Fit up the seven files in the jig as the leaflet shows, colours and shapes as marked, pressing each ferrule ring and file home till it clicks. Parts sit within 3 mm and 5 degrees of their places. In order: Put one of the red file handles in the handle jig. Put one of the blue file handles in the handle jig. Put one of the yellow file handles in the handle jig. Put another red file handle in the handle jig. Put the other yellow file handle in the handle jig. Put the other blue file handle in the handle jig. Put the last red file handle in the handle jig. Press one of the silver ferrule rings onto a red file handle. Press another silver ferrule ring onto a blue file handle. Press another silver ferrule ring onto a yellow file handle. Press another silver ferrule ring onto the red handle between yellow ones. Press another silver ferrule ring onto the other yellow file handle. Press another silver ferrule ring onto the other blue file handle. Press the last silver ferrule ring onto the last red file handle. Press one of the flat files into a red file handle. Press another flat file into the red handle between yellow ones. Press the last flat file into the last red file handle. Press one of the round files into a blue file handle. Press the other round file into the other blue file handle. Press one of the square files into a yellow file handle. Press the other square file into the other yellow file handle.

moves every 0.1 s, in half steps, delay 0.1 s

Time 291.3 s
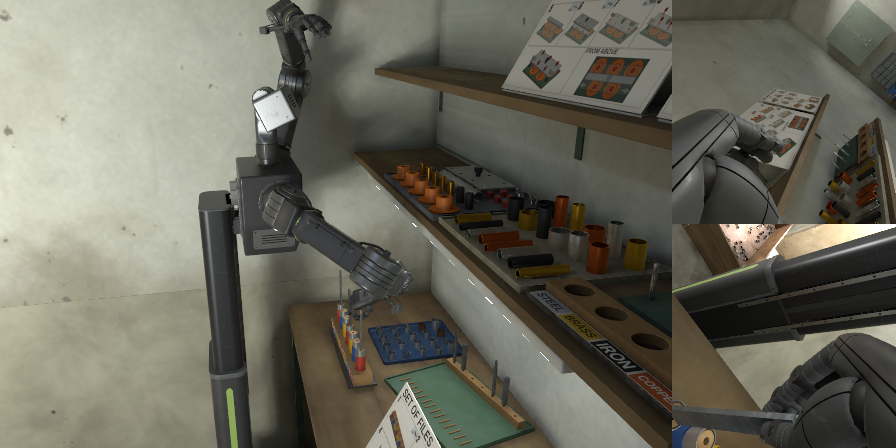C519 R515701621498587550400500497000t513532604i518545605m506545604r492534551l483533546e521629540 L487510626540580455465559573080t513510603i518411604m503410605r489410602l476412586e465539719

Rr499500498l500501498
hold
hold
R498498500500486500500r500501498l500501499
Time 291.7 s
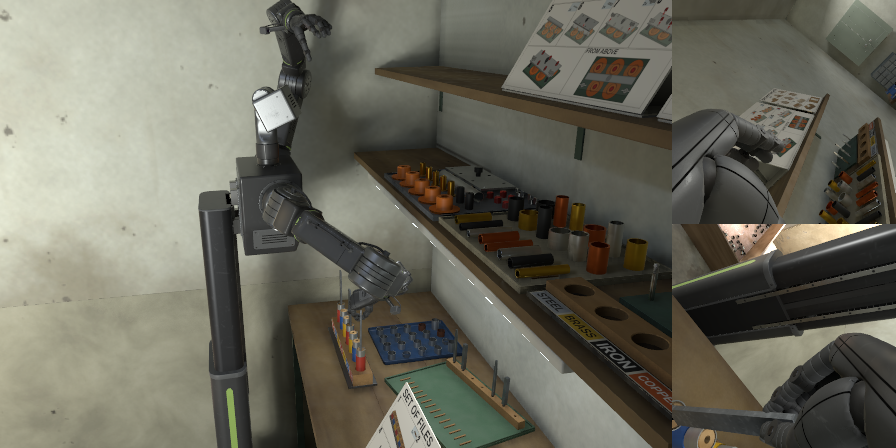C519 R515701621499587550400500498000t513532604i518545606m505544605r491534549l482534544e520629539 L487510627540580455465559573080t513510603i518411604m503410605r489410602l476412586e465539719

R500498500500472500500
R502498502500462500500
R502498504500460500500
R500498504500470500500e523498529
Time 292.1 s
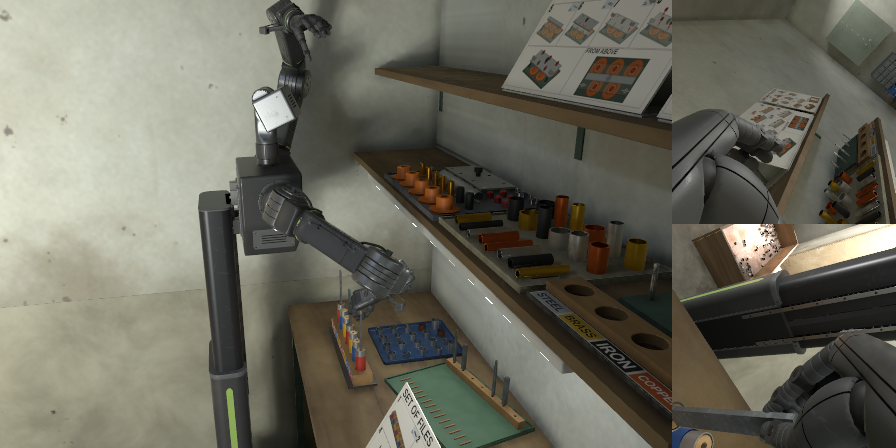C519 R515701620491587549401500484000t513532604i518545606m505544605r492535547l482535543e522630541 L487510626540580455465559573080t513510603i518411604m503410605r489410602l476412586e465539719

hold
hold
hold
Rt501521490r500501499l500501500
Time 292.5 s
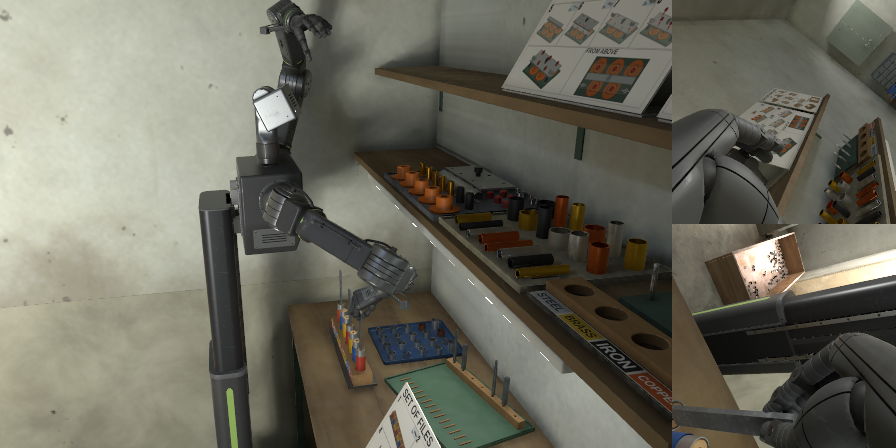C519 R515701621486587548404500474000t513532604i518545606m505544605r492535547l482535543e525630545 L487510627540580455465559573080t513510603i518411604m503410605r489410602l476412586e465539720

hold
Rt501511496i500493497m500495497
R498498500t501500500i500499500m500499500r500499501l500499500
R498496500t500499500i499501500m500501500
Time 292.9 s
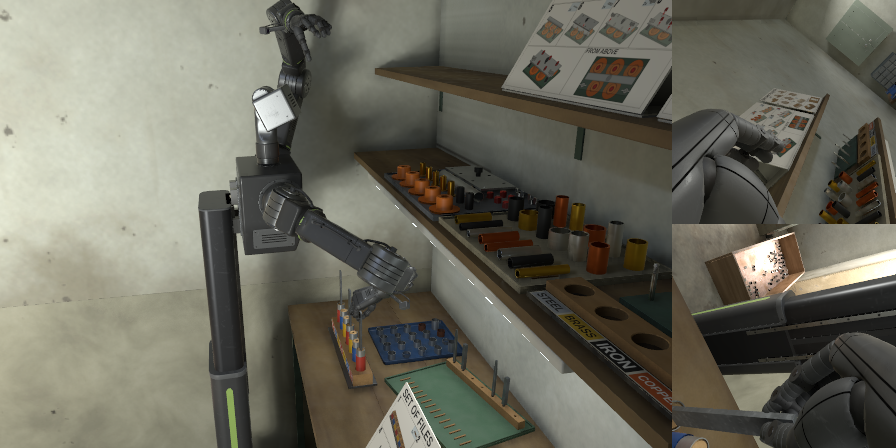C519 R515701621486587548404500474001t513531604i519545606m505545605r492536547l482535543e525630545 L487510627540580455465559573080t513510603i518411604m503410605r489410602l476412586e465539720

Rt500499500i499502500m500502500
R498488498500504498500t500499500i499502500m500502500
R498474496502508498500t500498500i500503500m500503500
R498456494506516496500t500492500i500509500m500509500r500500502l500500502
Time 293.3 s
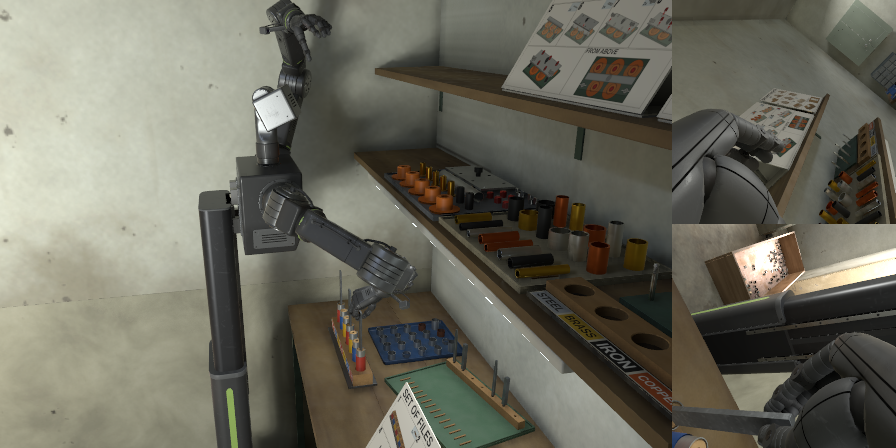C519 R515700620487587548403500475005t513529604i518548606m505547605r492535548l481534543e525629545 L487510627540580455465559573080t513510603i518411604m503410605r489410602l476412586e465539720

R498440492508526496500t500487500i501514500m500514500r500499505l501499502
R506440496512534493500t500490500m500512500l501499505
R518450501512540493500i502507499r500500502
R536474508514544491500r500500502
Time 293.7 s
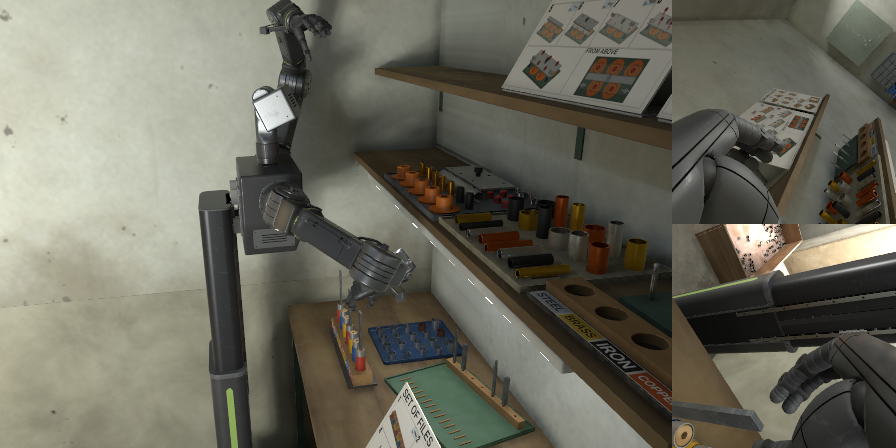C519 R516691620498584553401504489030t513518604i519561606m505561605r492534552l482533547e520625537 L487510627540580455465559573080t513510603i518411604m503410605r489410602l476412586e465539720

R555496516512548491500i501501500
R571518521512548489500r500500502l500500501
R585536526510550490500r500500502l500500501e504512508
R591548528512548489500l500500501
